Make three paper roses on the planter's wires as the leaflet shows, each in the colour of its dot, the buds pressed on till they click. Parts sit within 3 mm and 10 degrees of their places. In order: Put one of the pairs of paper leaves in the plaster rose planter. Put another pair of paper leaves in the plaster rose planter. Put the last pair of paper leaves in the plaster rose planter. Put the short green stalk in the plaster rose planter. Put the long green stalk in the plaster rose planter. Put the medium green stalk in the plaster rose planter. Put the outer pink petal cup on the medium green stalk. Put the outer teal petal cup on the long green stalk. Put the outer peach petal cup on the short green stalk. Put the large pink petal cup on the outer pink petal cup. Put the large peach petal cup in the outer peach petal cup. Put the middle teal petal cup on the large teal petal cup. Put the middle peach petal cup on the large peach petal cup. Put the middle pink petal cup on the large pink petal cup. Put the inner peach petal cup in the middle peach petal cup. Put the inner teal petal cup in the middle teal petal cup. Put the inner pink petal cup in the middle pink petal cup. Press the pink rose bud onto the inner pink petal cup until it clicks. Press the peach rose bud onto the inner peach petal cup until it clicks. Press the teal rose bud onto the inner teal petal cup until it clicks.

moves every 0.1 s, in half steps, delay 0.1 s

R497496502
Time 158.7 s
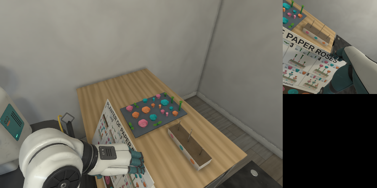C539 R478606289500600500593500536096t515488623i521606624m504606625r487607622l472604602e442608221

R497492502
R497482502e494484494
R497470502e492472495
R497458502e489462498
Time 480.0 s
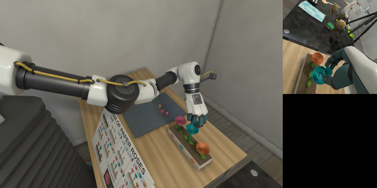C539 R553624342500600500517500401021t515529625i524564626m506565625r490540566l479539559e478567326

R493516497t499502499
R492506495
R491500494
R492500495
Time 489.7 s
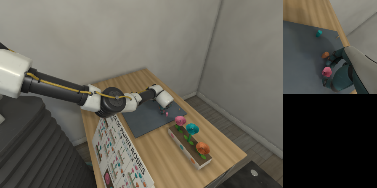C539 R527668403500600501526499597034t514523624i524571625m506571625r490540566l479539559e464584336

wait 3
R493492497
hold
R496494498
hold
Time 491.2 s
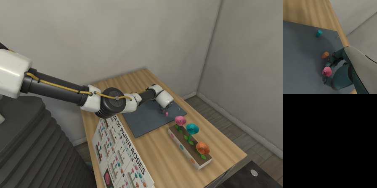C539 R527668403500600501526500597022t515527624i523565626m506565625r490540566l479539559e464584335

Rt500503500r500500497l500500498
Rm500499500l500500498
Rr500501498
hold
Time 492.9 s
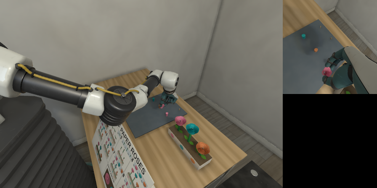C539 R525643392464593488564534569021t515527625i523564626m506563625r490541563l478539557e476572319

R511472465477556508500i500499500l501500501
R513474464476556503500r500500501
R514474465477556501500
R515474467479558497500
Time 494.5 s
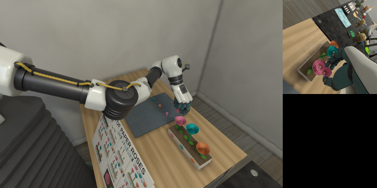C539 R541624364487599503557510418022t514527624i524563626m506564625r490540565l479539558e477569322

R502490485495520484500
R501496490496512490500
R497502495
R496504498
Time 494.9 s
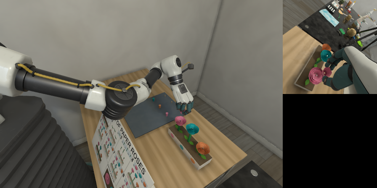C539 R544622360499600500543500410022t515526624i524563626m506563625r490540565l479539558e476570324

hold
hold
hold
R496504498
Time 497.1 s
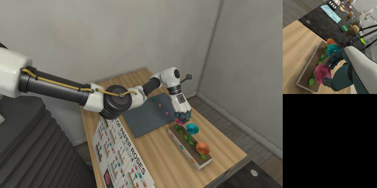C539 R544636360500600500543500410029t515523625i524567626m506567625r490540565l479539558e471578329

Rr500500501
hold
R494492499t500501500
R496482500500498500500
R499474503498488501500
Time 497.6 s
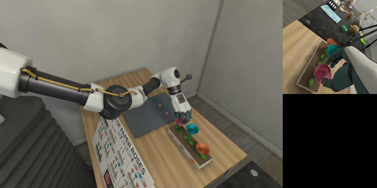C539 R544636360500600500543500410034t515522625i524571626m506571625r490540566l479539559e471577329

R504472510498474504500
R506478520497460507500
R508486531500448507500
R505498537500442507500
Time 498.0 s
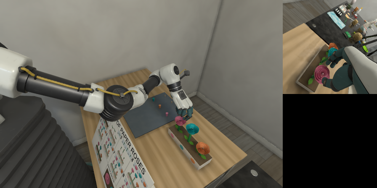C539 R545631362497600498558500418034t515523625i524571626m506571626r490540566l479539559e473576326

R504506540502440506500
R502510541503440505500
R502512541503440505500
R500514540504440507500
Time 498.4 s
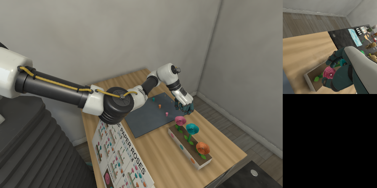C539 R546633370493600497586504450034t515523625i524571626m506571626r490540566l479539559e473575322

R495516541504440507500
R493518538505440504500
R492518536505440504500
R489518535505440504500
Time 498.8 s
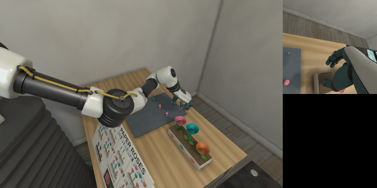C539 R546637379490599495599509491034t515523625i524571626m506571626r490540566l479539559e473575320

R485518536505440504500
R481518533505440504500
R479518530507440503500
R478518528507440500500
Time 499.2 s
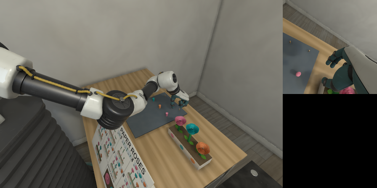C539 R544641385490599494595512529034t515523625i524571626m506571626r490540566l479539559e473576319

R474518526506440498500
R468520525506440498500
R466524524508440497500
R470526519508444495500
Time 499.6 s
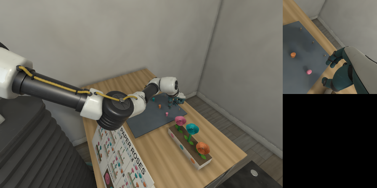C539 R539646392492600495569509572034t515523625i524571626m506571626r490540566l479539559e473576318

R471528514509450492500
R477526508507462493500
R482524502505474492500
R491518501504486495500
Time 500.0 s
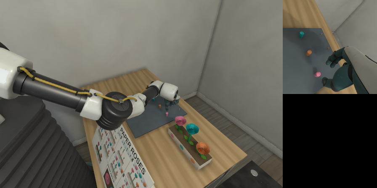C539 R534653396497600499540502591034t515523625i524571626m506571626r490540566l479539559e472578320

R494514499
R496508498500498500500
hold
hold
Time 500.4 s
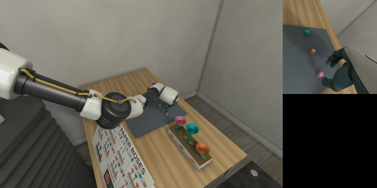C539 R533657396500600500534500594034t515523625i524571626m506571626r490540566l479539559e470579322

hold
R497506499t500504499i500497499m500498499
R497520499t500505499i500496499r500501498l500500499
R494530499t500502500i500498500m500499500r500501500l500500501
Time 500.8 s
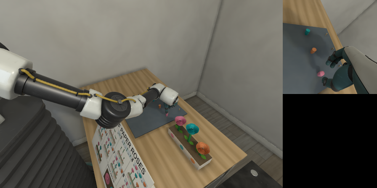C539 R533659396500600500534500594030t515525624i524570625m506570625r490540566l479539559e470580322

R494532499t500502500i500499500m500499500r500500498l500500499
R496524500i500499500r500500498l500500498
R496514500t500501500r500500501l501500500
R494502499t500502500i500498500m500499500r499500500l501500500
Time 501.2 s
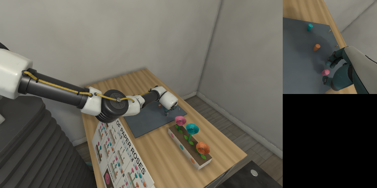C539 R533665396499600500534500594026t515527624i524568625m506569625r490540564l478539558e467582329

Rt500501500i500499500r500500502l500500502
Rt500502500i500499500m500499500r500500499l500500499
R496494498t500498500i500501500r500500501l500500501
hold
Rt500503500i500496500m500496500
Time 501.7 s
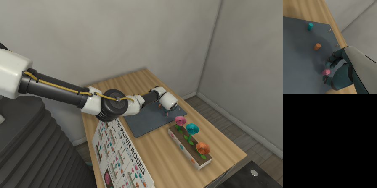C539 R533666396500600500534500594025t515528624i524567625m506568625r490540565l479539559e467583330

Rt500504500
Ri500495500m500496500
Rt500503500i500495500m500496500
Rt500503500i500495500m500496500
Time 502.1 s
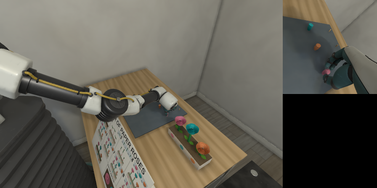C539 R533666396500600500534500594017t515531624i524562625m506563625r490540566l479539560e467583331

Rt500503500i500495500m500496500
Rt500503500m500496500
Rt500499500i500499500m500496500
Rt500505498i499497499m500499499r500500499l500500499
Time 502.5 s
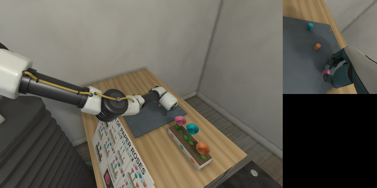C539 R533666396500600500534500594010t515533624i524558626m506559625r490540566l479539560e467583331

Rt501512496i499494498m500497498r500500497l500500497
Rt501517494i498492497m499495497l501500497
Rr500500497
Ri498491497m500493497r500500497l501501498
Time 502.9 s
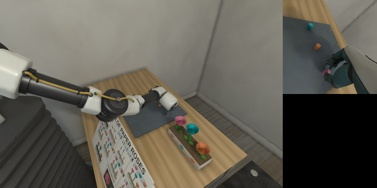C539 R533666396500600500534500594007t515536623i523557625m506558624r490540563l479539557e467583331

Rm500493497l501501498
Rr500500497l500500498
R496492498t502515495i498490496m500492497l500500498
R496482498t502516495r500501497l500500498
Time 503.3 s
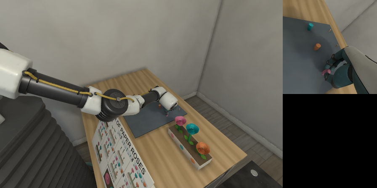C539 R533666396499600500534500594007t515536623i523557625m506558624r490540560l479540554e467583331

R496466498l500501498
R495442496498502501500t502517494m499492496r500501498l500501498
R494420494497508507500r500501498
R488416489492520517500t502519493i498489496m499491496l500501499
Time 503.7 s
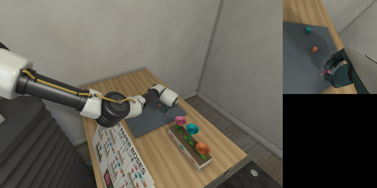C539 R533658395499600499535501594006t515536624i523556625m506558625r490541557l478541552e469581324

R487420482487532527500t502521492i498489495m500491495r499501499
R486436478483542530500r499502499
R489448476481548531500t502520492
R493462474479550527500r500501500
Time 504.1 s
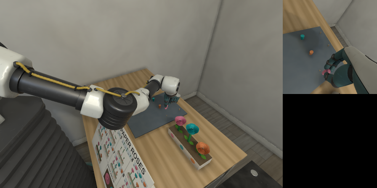C539 R530643391480598492555518581006t515536624i524556625m506558624r490543556l478542551e476570315

R497466473479552523500
R501470471477556517500
R502472470478556514500
R502472470478556509500
